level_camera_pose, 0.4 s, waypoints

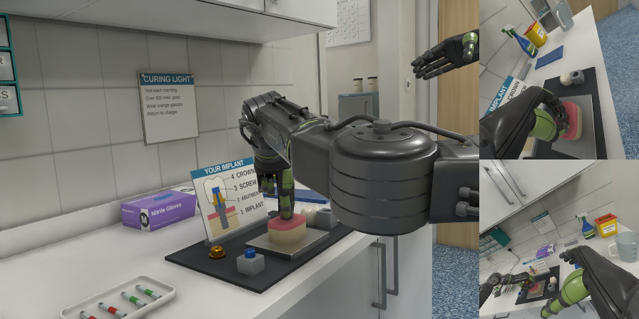R 459 -65 869, -75 45 -48, -53 2 85, 96, tips 15 -12 123, 21 106 124, 4 106 125, -13 107 122, -28 104 102. L 75 215 720, 0 100 -1, -18 -1 -98, 19, tips 20 -31 124, 24 -66 126, 6 -64 125, -10 -42 57, -21 -40 52. Camera 292, -1 14 99, 100 7 0
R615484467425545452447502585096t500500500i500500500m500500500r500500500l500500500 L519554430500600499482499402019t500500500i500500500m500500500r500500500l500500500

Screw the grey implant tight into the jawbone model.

L519554430501600500477500403025t497504500i500497500m500495501l500500501
